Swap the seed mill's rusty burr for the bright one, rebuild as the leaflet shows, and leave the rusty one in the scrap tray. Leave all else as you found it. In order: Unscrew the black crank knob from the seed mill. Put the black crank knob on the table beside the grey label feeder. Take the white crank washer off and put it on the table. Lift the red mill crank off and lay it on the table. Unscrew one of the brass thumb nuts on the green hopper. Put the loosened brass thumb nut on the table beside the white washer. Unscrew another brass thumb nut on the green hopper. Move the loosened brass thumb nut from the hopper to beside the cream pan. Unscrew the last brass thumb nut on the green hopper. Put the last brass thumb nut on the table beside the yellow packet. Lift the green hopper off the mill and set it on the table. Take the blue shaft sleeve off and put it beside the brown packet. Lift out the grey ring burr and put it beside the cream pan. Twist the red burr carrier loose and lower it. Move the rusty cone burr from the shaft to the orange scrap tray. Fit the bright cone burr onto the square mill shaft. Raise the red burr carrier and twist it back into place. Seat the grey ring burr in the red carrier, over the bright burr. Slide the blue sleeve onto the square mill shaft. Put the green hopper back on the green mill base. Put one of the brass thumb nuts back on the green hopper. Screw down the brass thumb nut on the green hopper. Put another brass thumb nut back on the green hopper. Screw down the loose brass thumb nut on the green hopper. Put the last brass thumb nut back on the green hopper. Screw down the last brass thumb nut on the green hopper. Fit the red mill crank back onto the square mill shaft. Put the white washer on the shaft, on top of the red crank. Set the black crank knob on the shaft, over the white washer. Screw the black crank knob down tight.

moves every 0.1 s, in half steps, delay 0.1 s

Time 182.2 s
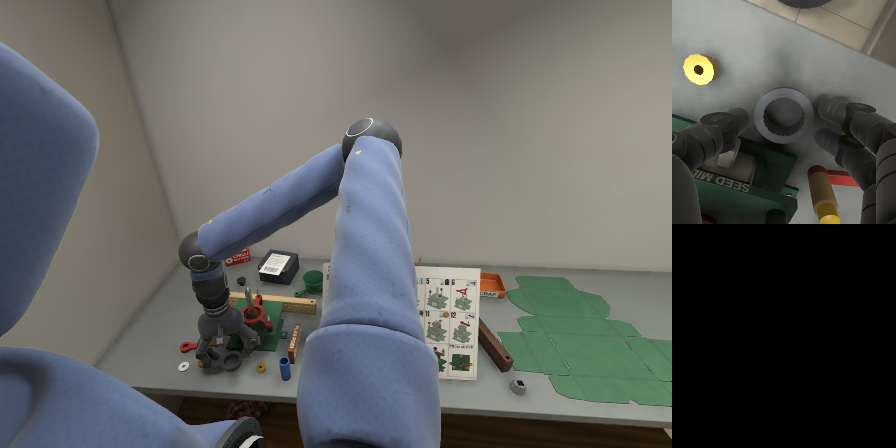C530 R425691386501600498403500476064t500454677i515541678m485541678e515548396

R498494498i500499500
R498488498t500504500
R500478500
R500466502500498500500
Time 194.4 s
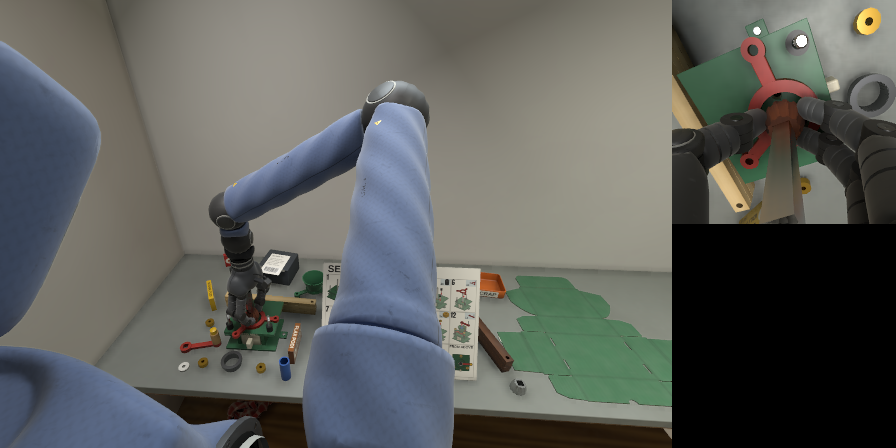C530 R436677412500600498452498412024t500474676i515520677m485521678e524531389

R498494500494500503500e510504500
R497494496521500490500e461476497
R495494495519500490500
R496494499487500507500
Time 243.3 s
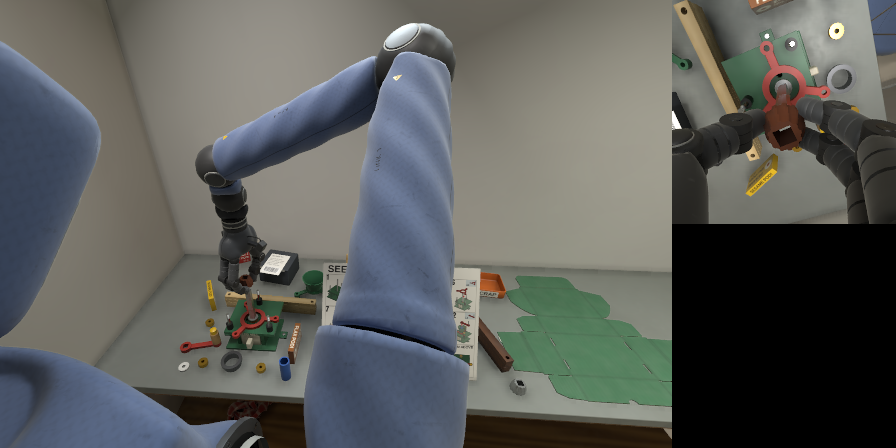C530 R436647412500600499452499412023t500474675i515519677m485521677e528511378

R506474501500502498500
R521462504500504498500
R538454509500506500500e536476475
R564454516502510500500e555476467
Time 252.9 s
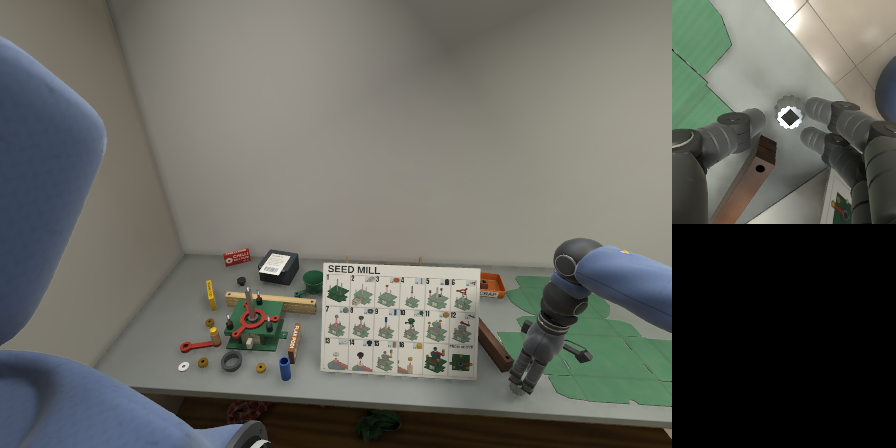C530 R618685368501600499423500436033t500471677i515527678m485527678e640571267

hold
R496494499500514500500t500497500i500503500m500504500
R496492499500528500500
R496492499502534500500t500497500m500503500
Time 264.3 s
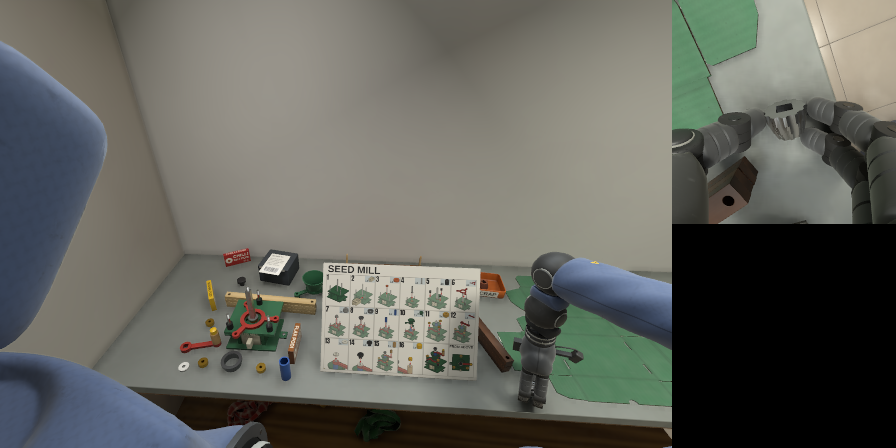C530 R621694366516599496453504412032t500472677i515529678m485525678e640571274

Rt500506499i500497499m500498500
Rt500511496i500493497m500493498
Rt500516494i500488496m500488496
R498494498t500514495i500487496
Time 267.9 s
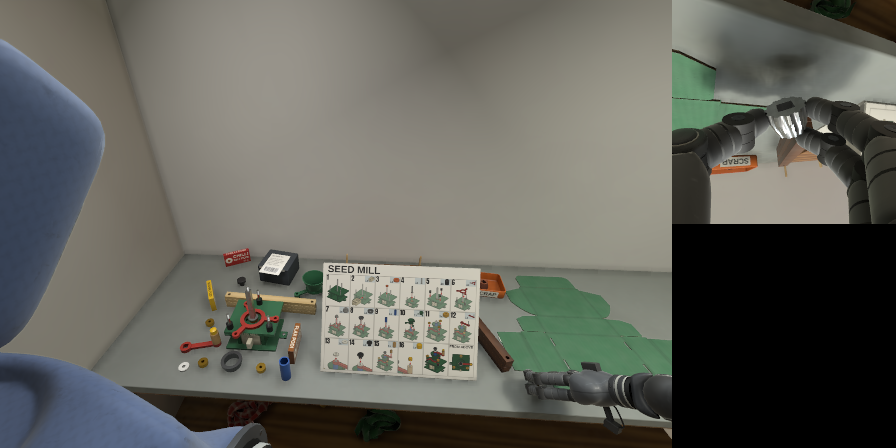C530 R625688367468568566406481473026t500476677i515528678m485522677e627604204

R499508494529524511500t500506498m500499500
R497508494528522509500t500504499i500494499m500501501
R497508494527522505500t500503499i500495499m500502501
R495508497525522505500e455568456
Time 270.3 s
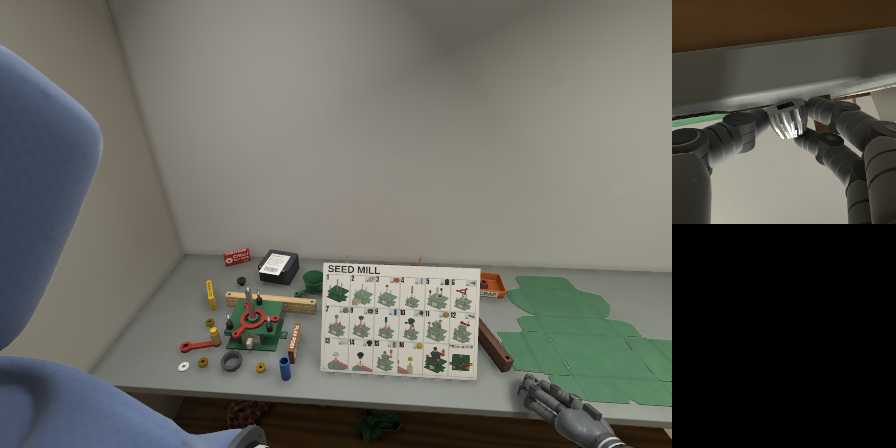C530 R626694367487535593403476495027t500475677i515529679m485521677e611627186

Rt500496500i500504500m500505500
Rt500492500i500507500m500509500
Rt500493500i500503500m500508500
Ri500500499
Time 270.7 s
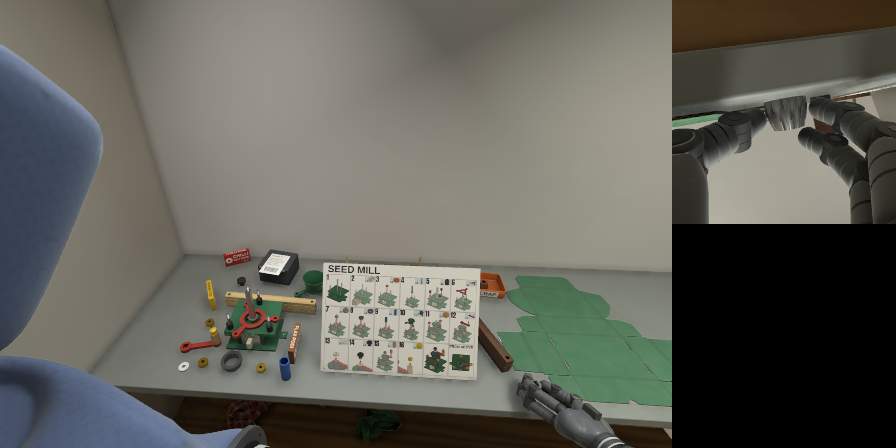C530 R626694367487535593403476495039t500470677i515534679m485528678e611627186

hold
hold
R498496498i500499500m500501500
R498492498
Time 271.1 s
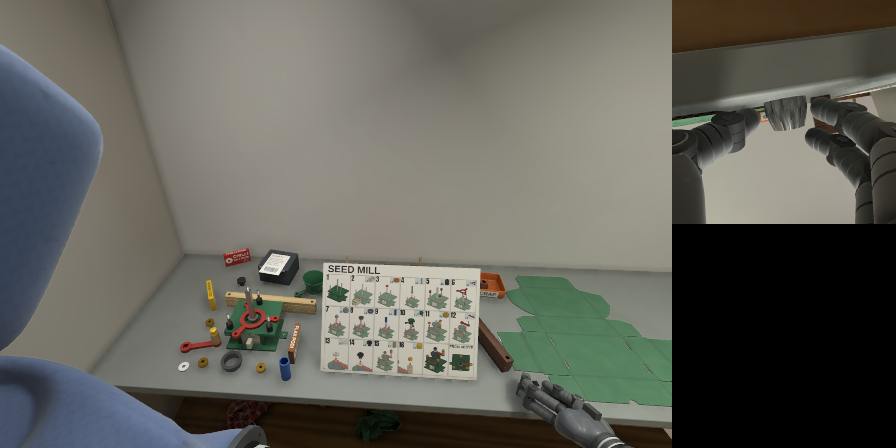C530 R626694367487535593403476495043t500466677i515533678m485532678e610627186

R498488500
R498482500
R500478498
R500476498e497500496
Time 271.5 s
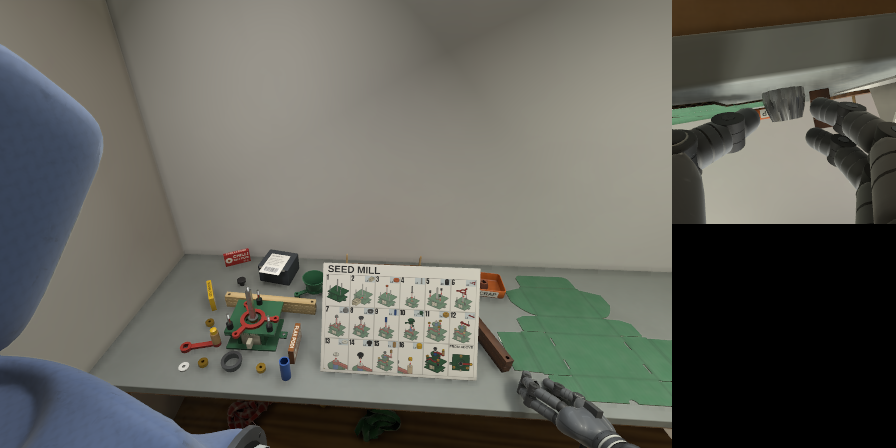C530 R626691367487535593403476495043t500466677i515533678m485532678e611626185

R496474501492502500500e506484501
R496470501477506498500e522458510
R496474501469506498500e533446522
R496480503465506500500e539444535
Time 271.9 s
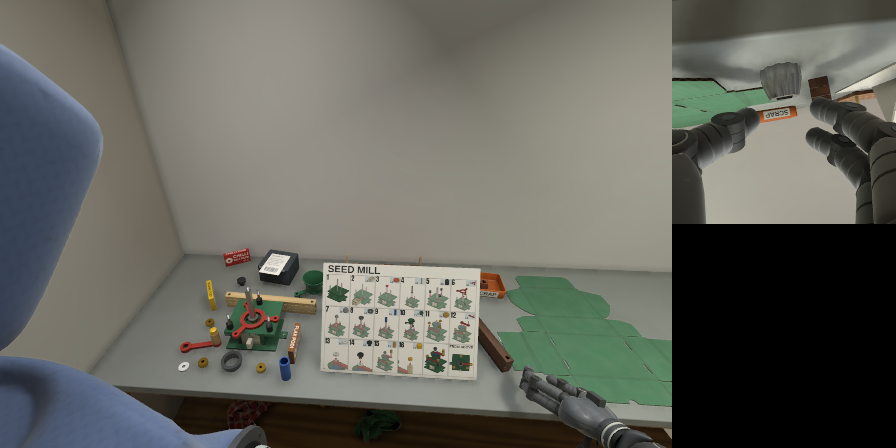C530 R626686366490548587403477501043t500466677i515533678m485532678e614619187

R496484503464506501500
R496488503463506499500
R496488503463506499500
R494490503463506499500
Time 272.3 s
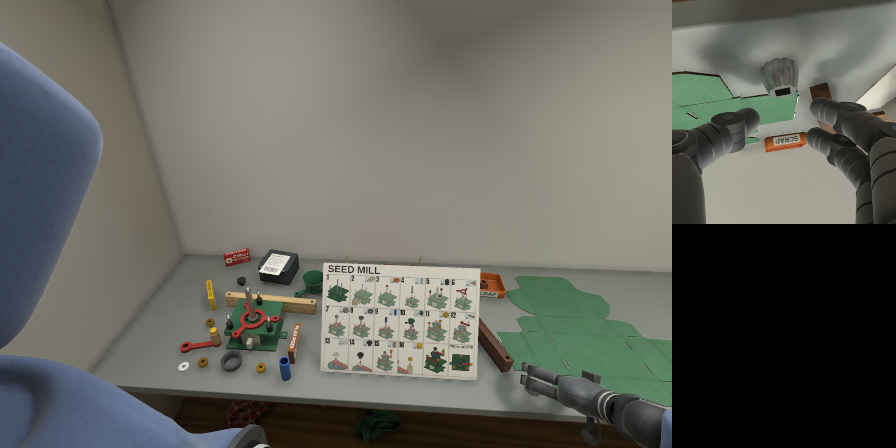C530 R626685366494569572403479512043t500466677i515533678m485532678e623606197

R495490505463506499500e545452579
R495492505463506499500e543458590
R495492505463506499500
R494492503463506499500
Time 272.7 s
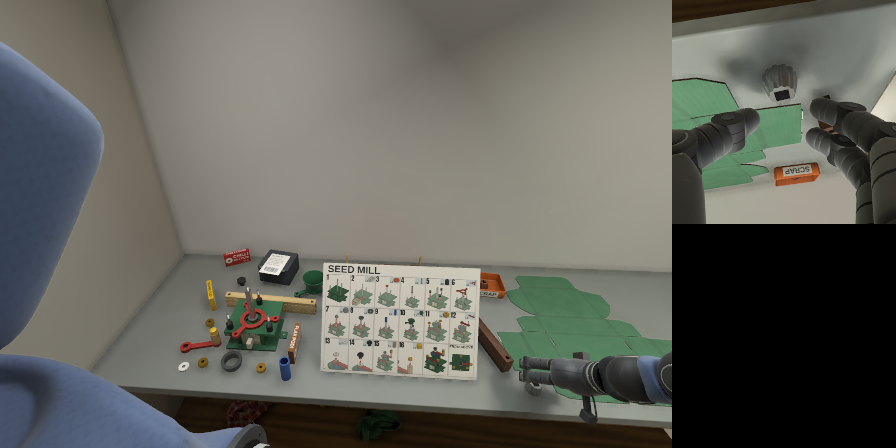C530 R625684367497586551404484521043t500466677i515533678m485532678e633596215

R496494503461506499500
R496496503462506501500
R495496505463506499500
R494496503463506499500
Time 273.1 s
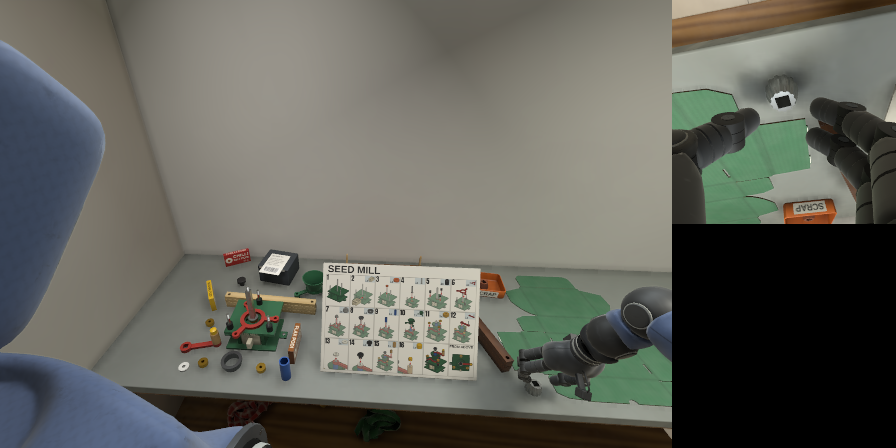C530 R625684367499597526405491529043t500466677i515533678m485532678e639586239

R496496503461506499500
R494496503461506499500
R494498503471506499500
R496498499486504499500
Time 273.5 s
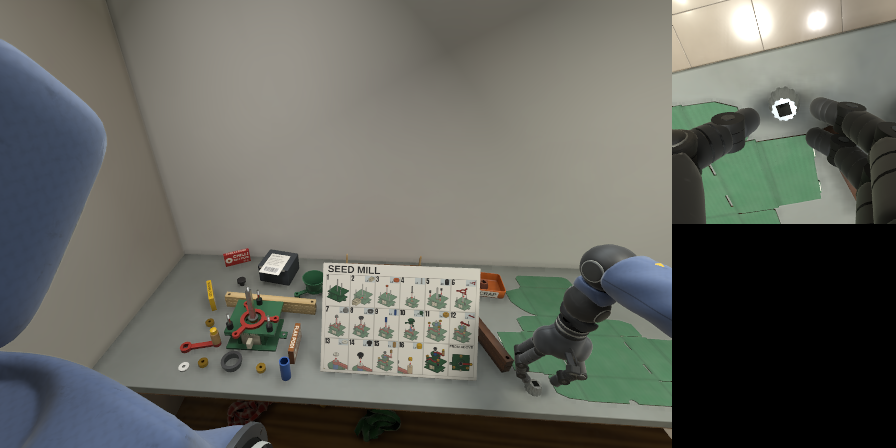C530 R625685367500600501406500535043t500466677i515533678m485532678e641578261

R497496496
hold
hold
R498506500500496500500t500503499i500499500m500499500
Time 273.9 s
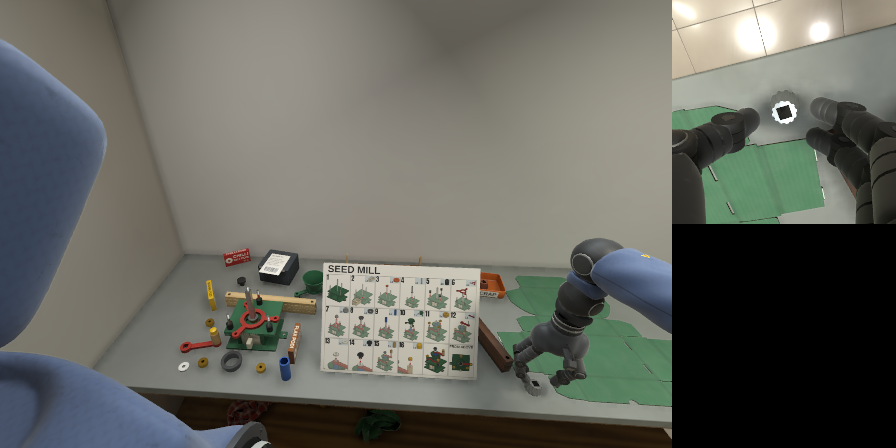C530 R625684367500600499406501535043t500466677i515533678m485532678e641577263

R498516500500494500500t500509498i500494499m500494499
R500526500500494500500t500504499i500498500m500498500
R500532502500494500500t500509498i500492499m500493499
R498530500t500496502i500501501m500501501e498496513
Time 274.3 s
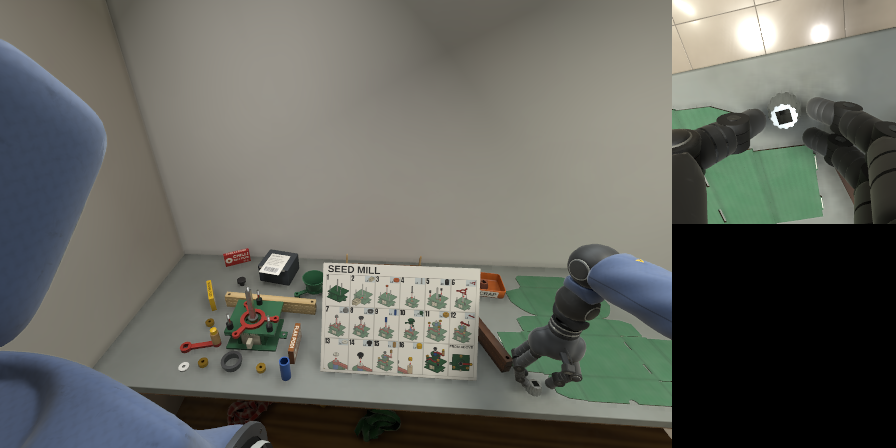C530 R625691367500600499405501530034t500472675i515529678m485529677e641578265

R498522500t500496501e500498508
R498514498
R497512496t500497500i500502500m500502500
hold
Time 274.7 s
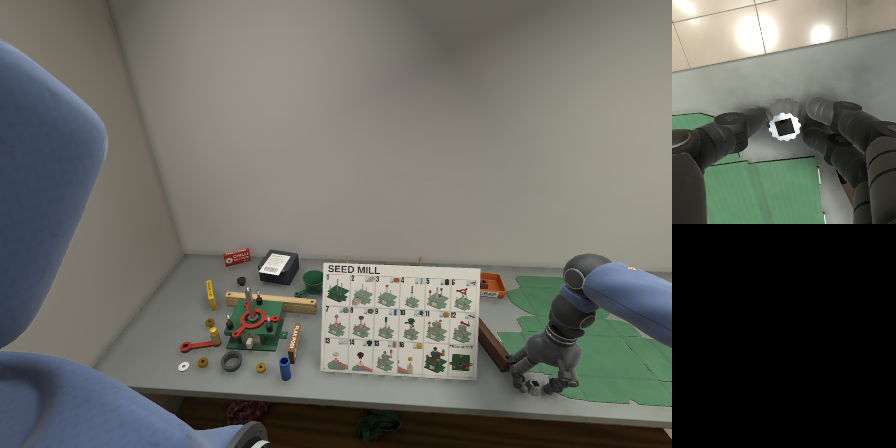C530 R625695367500600499405501530038t500469676i515530678m485529678e640578266

hold
R498500498
hold
Rt500504500i500497500m500497500
Ri500496500m500496500
Rt500505500
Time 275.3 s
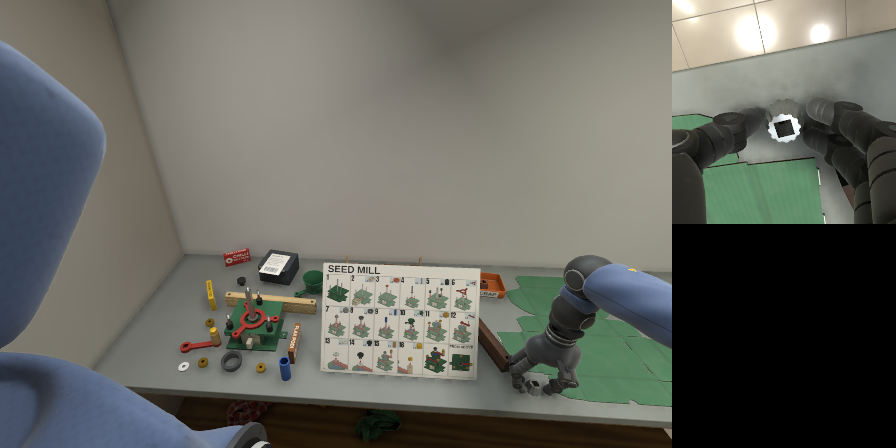C530 R625695367500600499405500530037t500470676i515529678m485529678e640578266

Rt500504500i500496500m500496500
Rt500499500i500496500m500496500
hold
Rt500498500i500496500m500496500
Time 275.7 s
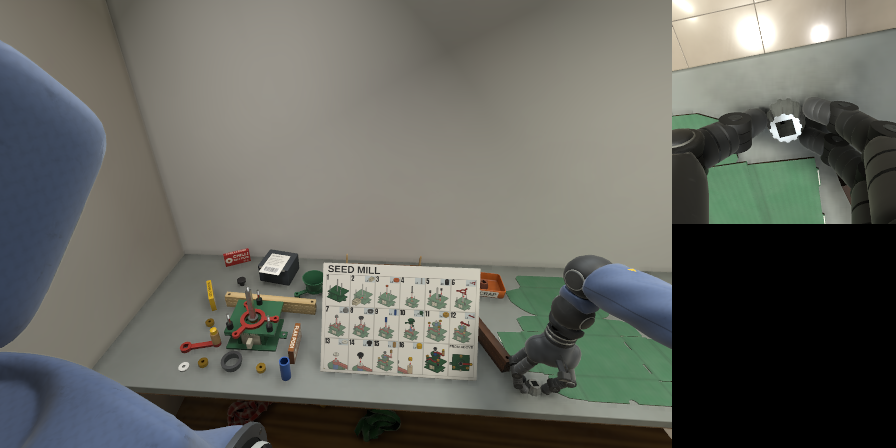C530 R625695367500600499405500530030t500472676i515525678m485524678e640578266

Ri500496500
Rm500496500
Ri500496500m500496500
Ri500496500
Ri500496500m500501500
Rt500507498i500497499m500497499
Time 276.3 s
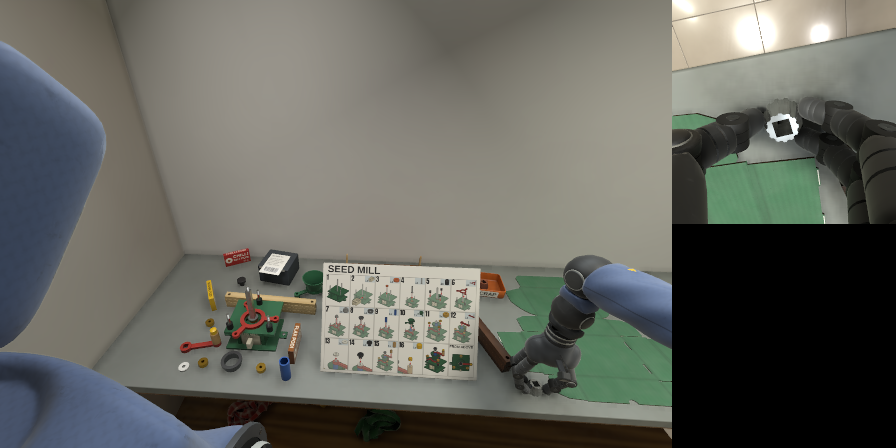C530 R625695367500600499405500530028t500470677i515521678m485521678e640578266

Rt500515495i500492497m500491497
Rt500520493i500487495m500486495
R497494496i500486495
R497486496m500486495
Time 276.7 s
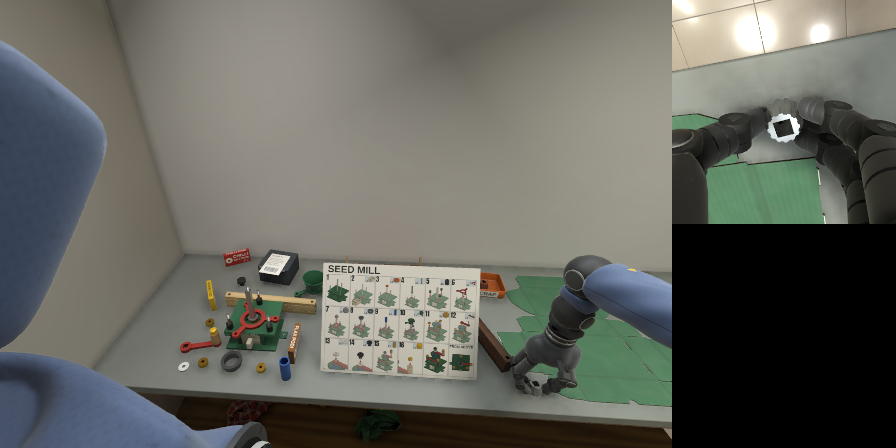C530 R625695367500600499405500530024t500474676i515521677m485520677e640578266

R498476498i500485495
R498468498
R496466499
R498470498
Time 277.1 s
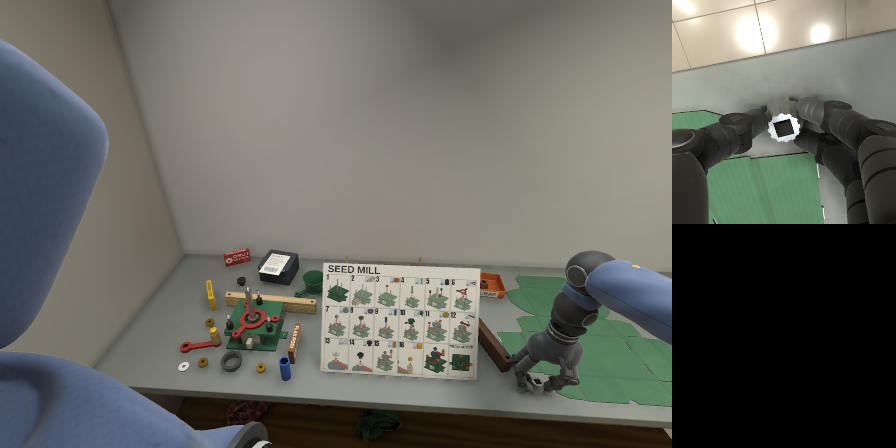C530 R625691367500600499405500530024t500474676i515520677m485519677e641578264

R498480500
hold
hold
hold
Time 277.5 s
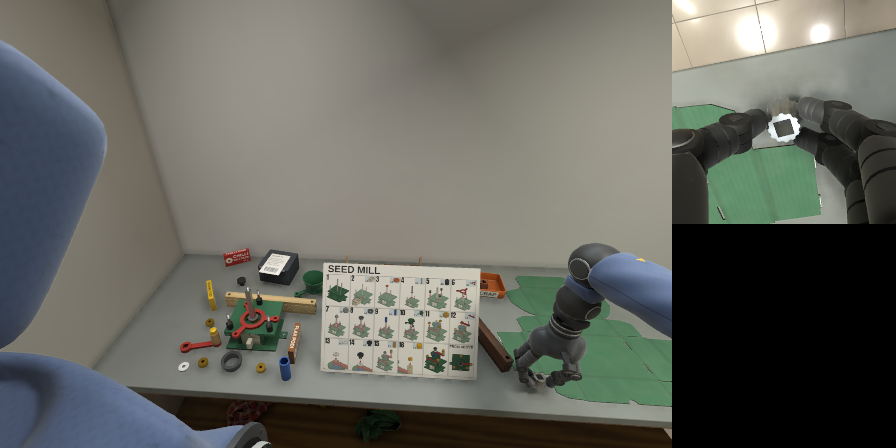C530 R625688367500600499405500530024t500474676i515520677m485519677e641577264

R488488500500496500500
R478476504500494500500
R463464507500490500500
R449452510500486500500
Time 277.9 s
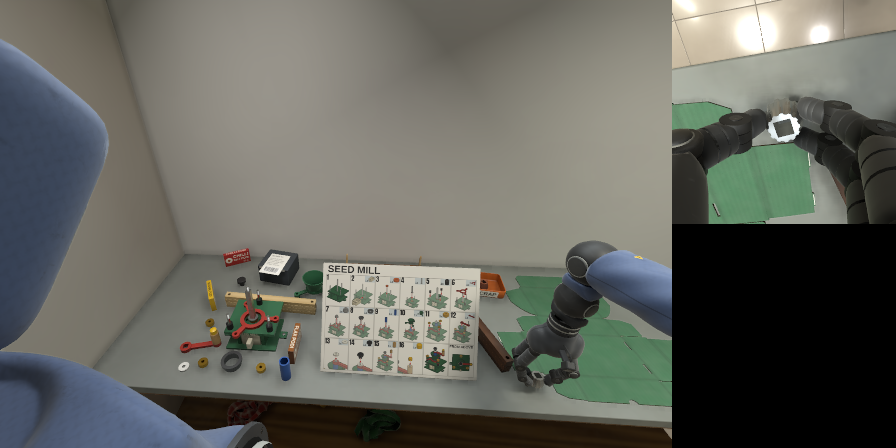C530 R622685368500600499404500527024t500474676i515520677m485519677e640576266

R439444513500484500500
R434442515500482500500e494470534
R424442516498480500500e495456538
R414440520498480500500e492452546
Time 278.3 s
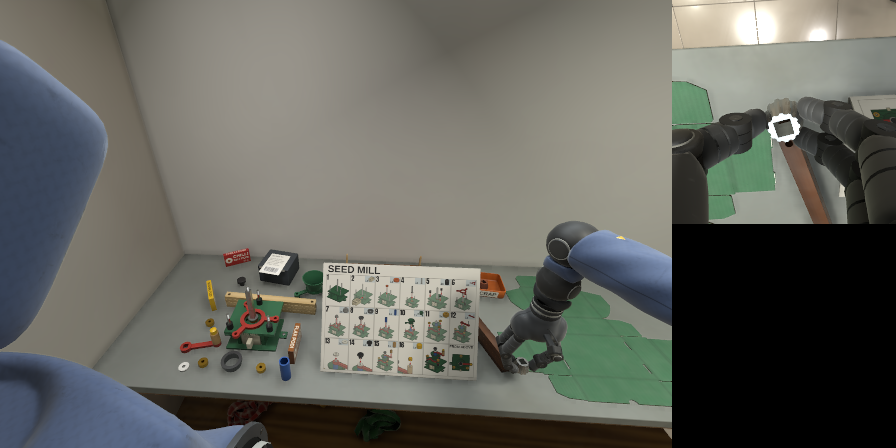C530 R609673371501600499401501514024t500474676i515520677m485519677e640570272

R406446522500478500500e489454551
R401454523500478502500e486454556
R399460523498478502500e481442563
R397460524498478502500e476440568
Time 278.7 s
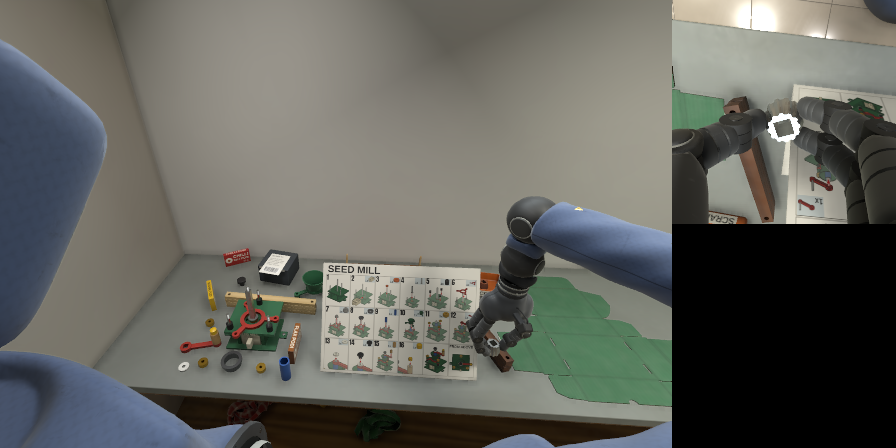C530 R588663376501600499400501497023t500474676i515520678m485519677e636557286

R397460524500478502500e474454568
R397462524500478502500e466440569
R397464524500478502500e458428571
R395462524500476502500e458442571
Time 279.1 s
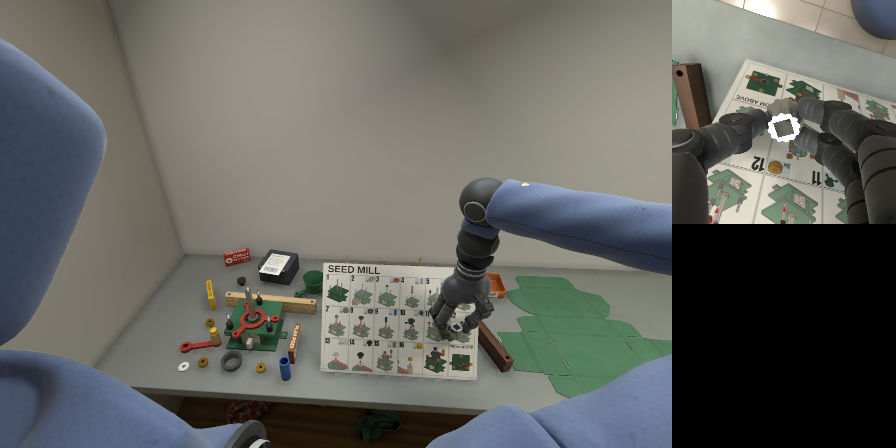C530 R566655381501600499402501480023t500474676i515520678m485519677e628542302

R396462522498478502500e460458569
R397462524500478502500e456462569
R397462524500478502500e454462568
R395460524500478502500e450462568
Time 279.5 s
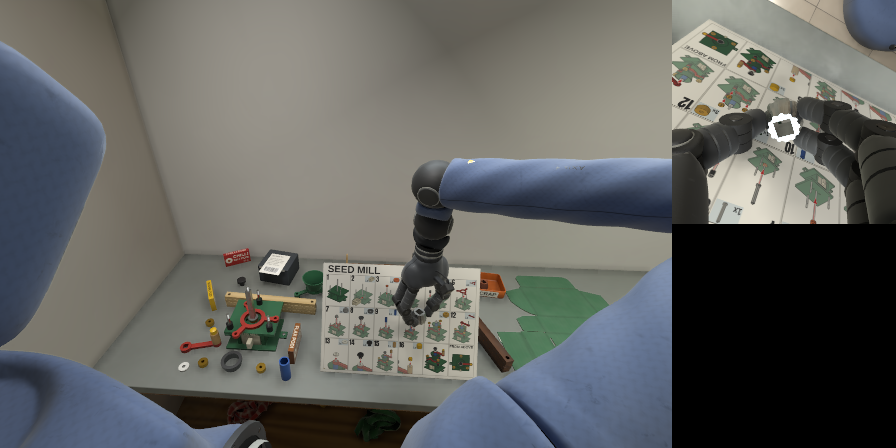C530 R543647386501600499407501463023t500474676i515520678m485519677e617531319

R396462522500478502500e447466565
R398464521498478502500e445466563
R398464521498478502500e440468562
R396462522500478502500e436470561
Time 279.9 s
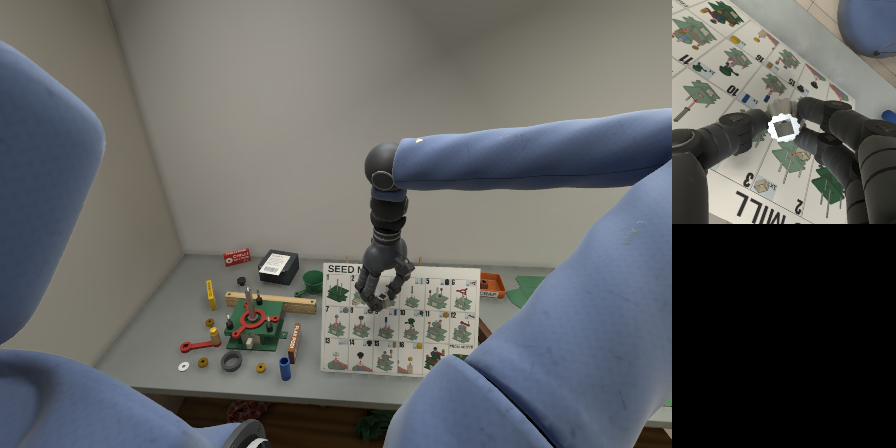C530 R521640392501600499415500448023t500474676i515520678m485519677e602521335

R397462524500478502500e435470557
R396462522500478502500e433470553
R398466521500478502500e430474552
R396472522500476502500e427480555
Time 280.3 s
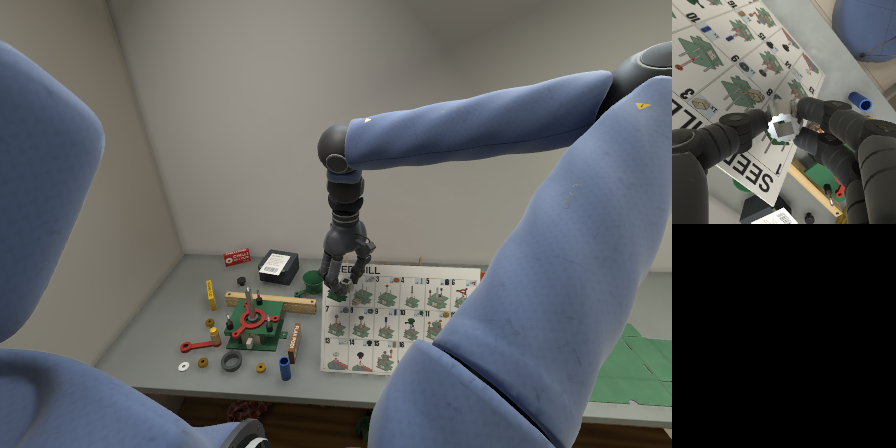C530 R498632397501600499425500434023t500474676i515520678m485519677e585513348

R394488522500476502500e424488559
R394508522500478502500e420498562
R394520522500478502500
R397526524502478502500
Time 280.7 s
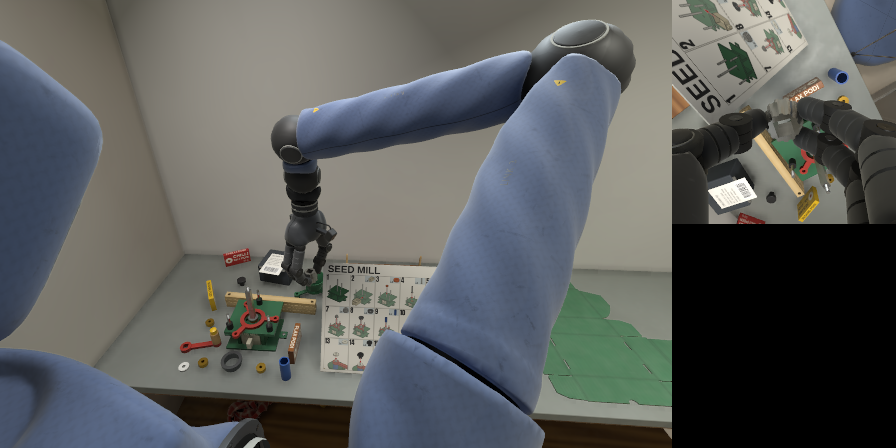C530 R475632402501600498438499422023t500474676i515520678m485519677e566511362

R398530521502478500500e415516559
R398530521500478500500e413516555
R402528520500480502500e417518548
R412526519502482502500
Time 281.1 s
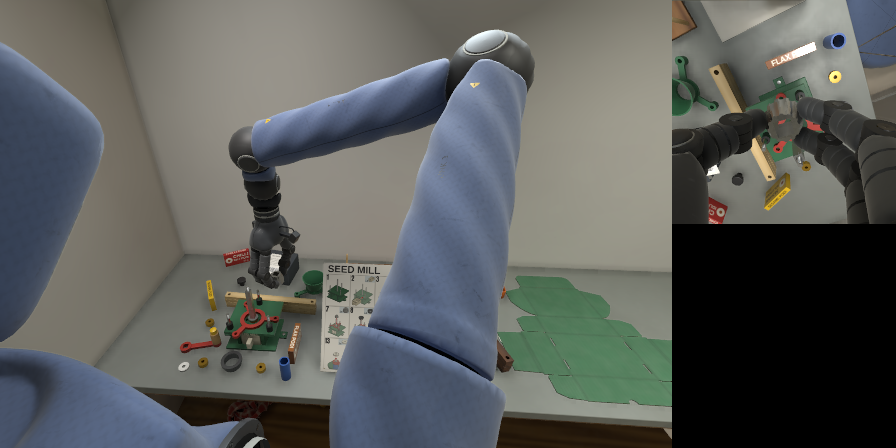C530 R453639408501600498452499412022t500474676i515520677m485518677e545514375

R427522514502484502500
R445514510500488502500
R463508507500492502500
R474504503502494502500
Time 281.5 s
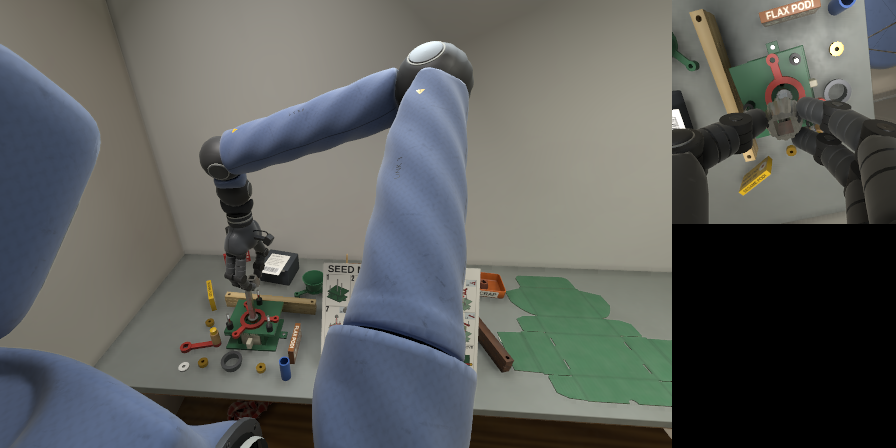C530 R438643411501600498462499408022t500474676i515520677m485518677e533517381

R486502503
R494500499
hold
R498496498
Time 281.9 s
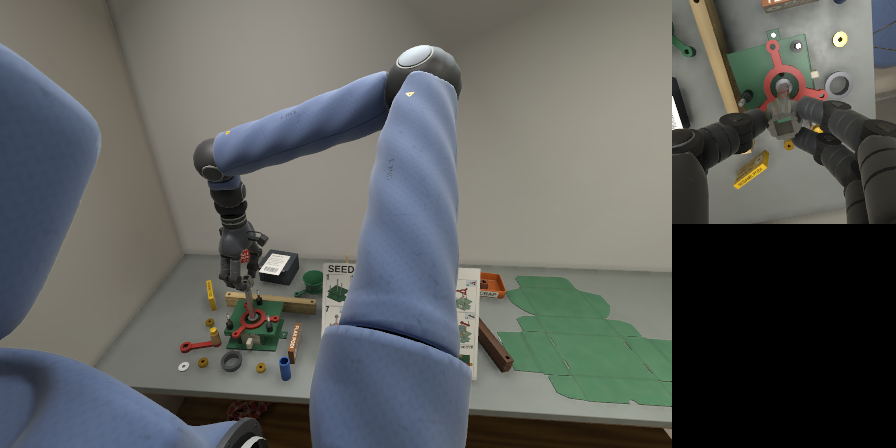C530 R436644412500600499464499407022t500474676i515520677m485518677e532518381

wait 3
R498498498
hold
hold
R498500498
R496506499
R496514499
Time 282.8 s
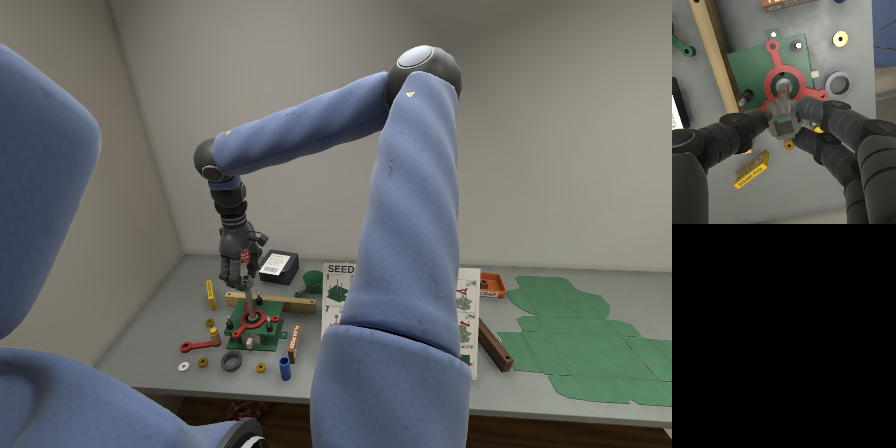C530 R436645412500600499464499407022t500474676i515520677m485518677e532519382

R496518499
R496518499e491510508
R498514498
R498508498
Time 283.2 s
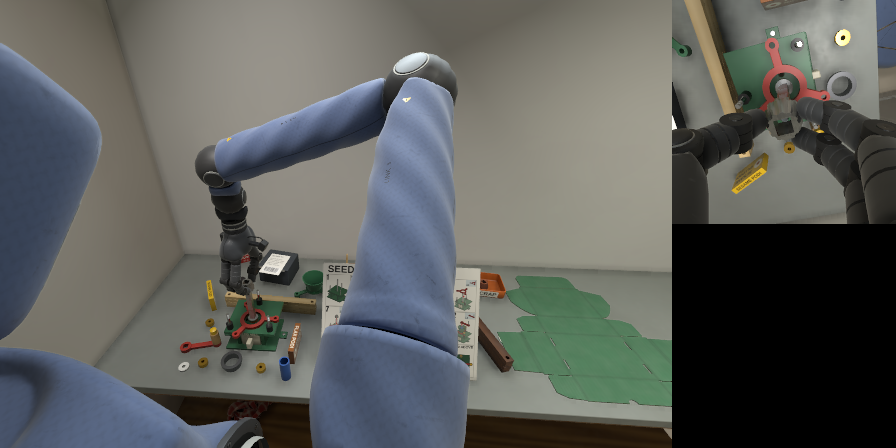C530 R435649412500600499464499407022t500474676i515520677m485518677e531520383

R498506498
R498504498t500516495i500485494m500488496
hold
R498500498
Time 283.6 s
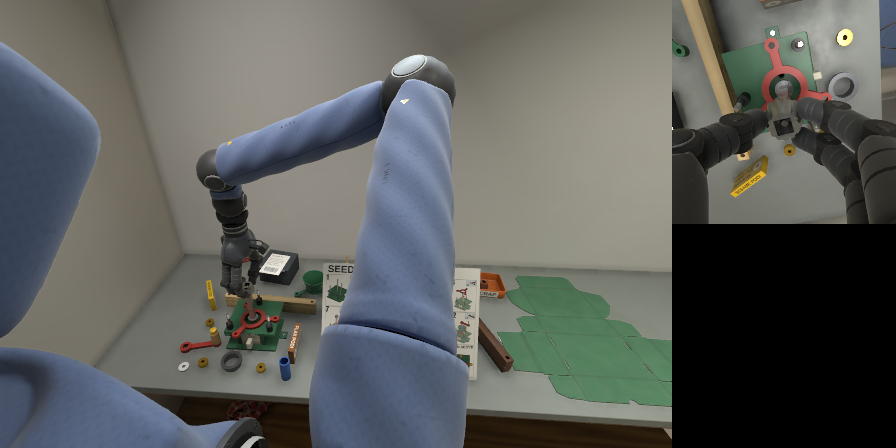C530 R436651412500600499464499407022t500474676i515520677m485518677e531521383

hold
hold
R498506498
R498520498
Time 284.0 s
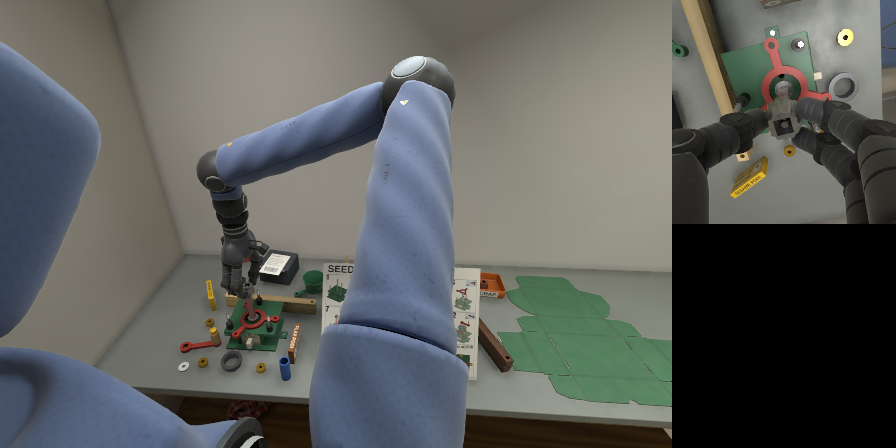C530 R436651412500600499464499407022t500474676i515520677m485518677e531522384

R498536498
R498548498
R498556498
R498558498e489538518
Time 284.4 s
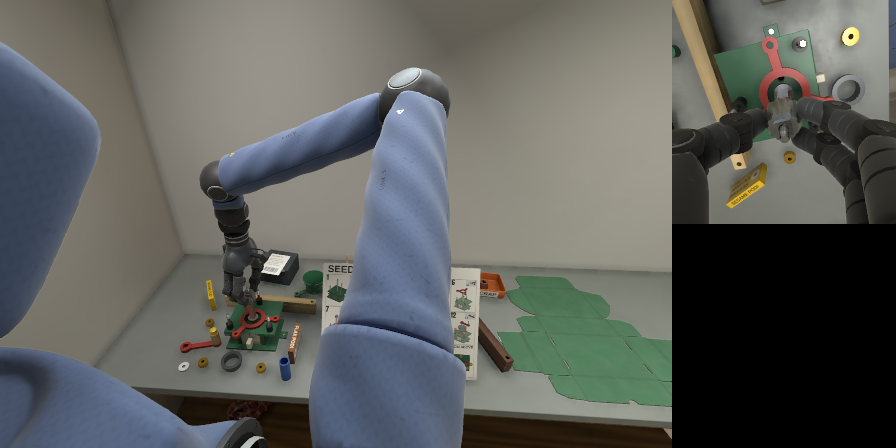C530 R435661412500600499464499407022t500474676i515520677m485518677e530529387

R498550498
R498540498
R500530498
R498522498
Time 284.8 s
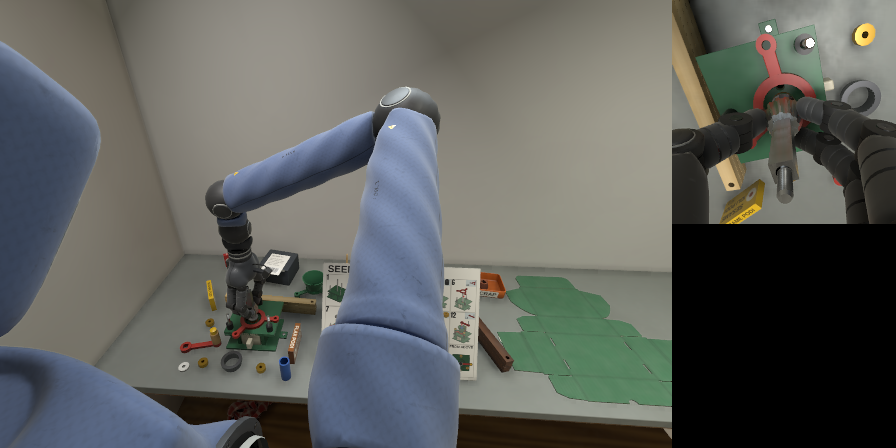C530 R436672412500600499464499407022t500474676i515520677m485518677e529536390

R498514498
R498510498
R498508498
R498506498
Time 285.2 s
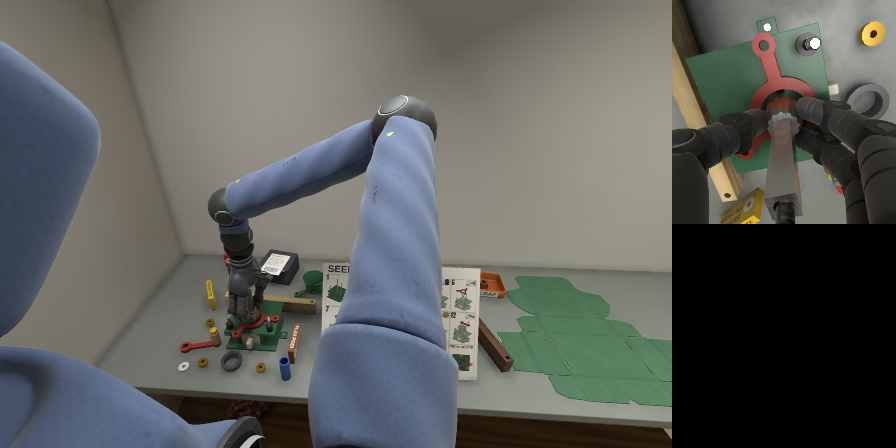C530 R436676412500600499464499407022t500474676i515520677m485518677e528538391

hold
hold
R498502500500500498500t500509497i500492497m500494498
Rt500501500i500499500m500499500
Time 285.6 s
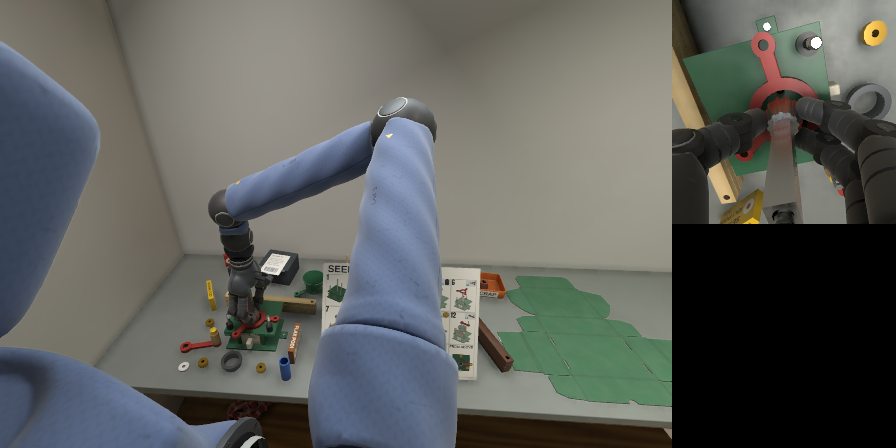C530 R435676412500600499464499407022t500474676i515520677m485518677e528538391

Rt500498500i500501500m500501500
Rt500497500i500503500m500503500
Rt500496500i500504500m500504500
R500500498t500492500i500510500m500512500
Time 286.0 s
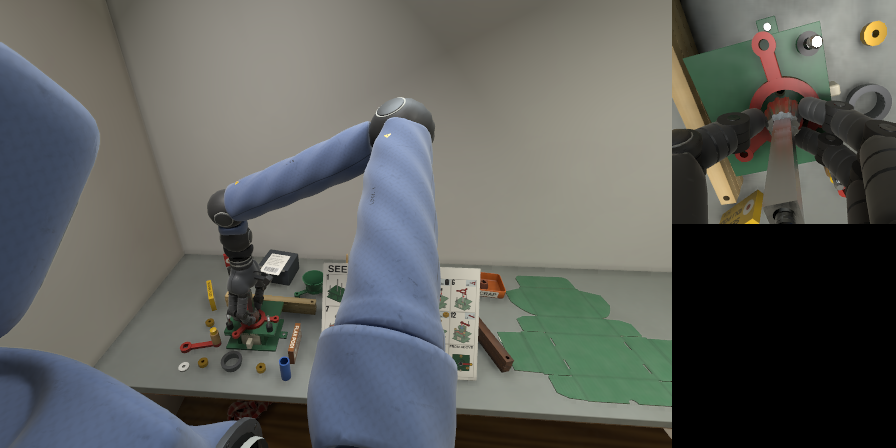C530 R435676412501600499464499407029t500471676i515523677m485521677e528538391

Rt500485500i500520500m500522500
Rt500489500i500517500
Rt500494500i500510500m500511500
hold
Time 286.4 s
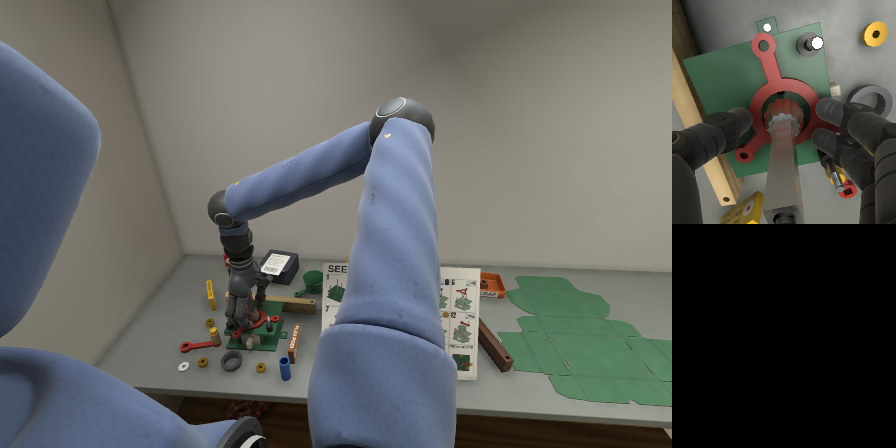C530 R436676412501600499464499407060t500458676i515541678m485541677e528538391

R498498498500506500500
R497496496500514500500
R497494496500520500500
R497494496500522500500e502504500
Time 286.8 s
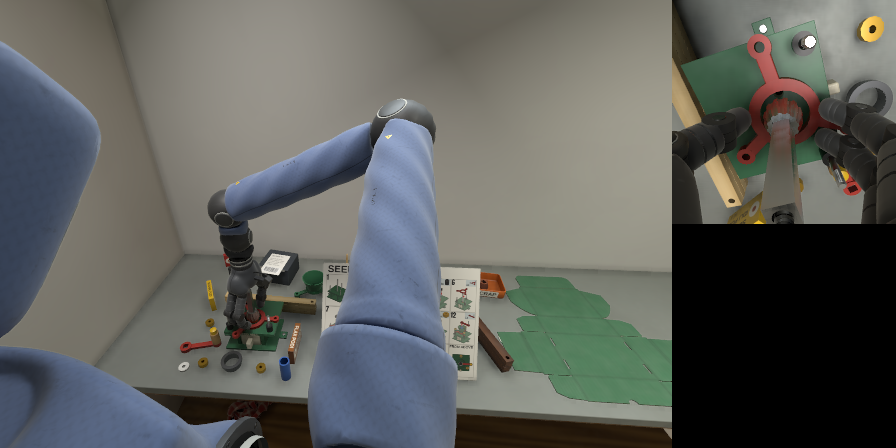C530 R436676412501600499455499411060t500458676i515541678m485541677e529539391

R497496496500516500500
R497496496500508500500
R498498498
hold
